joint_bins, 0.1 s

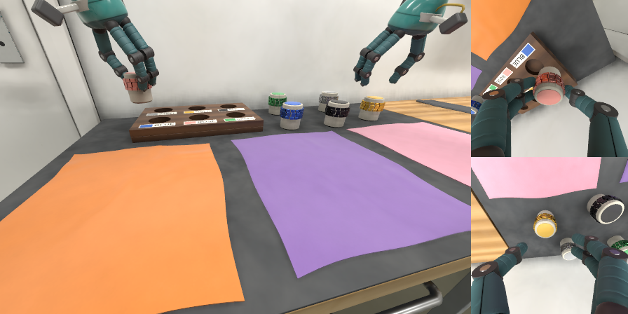R joints 52 75 -3 94 -109 95 112, 557 -462 901, 31 -1 -95, 7 100 2, 69, tips 0 -44 146, 12 43 146, -12 43 146. L joints 106 51 -66 86 -94 78 103, 614 68 905, 22 -22 -95, 72 70 0, 41, tips 0 29 145, 12 -28 147, -12 -28 147. Torso joints 393. Base. Head -14 29. Camera 185 -23 945, 85 -22 -48, -25 -97 0

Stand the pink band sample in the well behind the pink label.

128 128 128 128 128 128 128 141 128 128 128 128 128 128 128 128 128 130 122 127 128 126 128 135 52 128 128 128 128 128 128 128 128 128 128 128 128 128 128 128
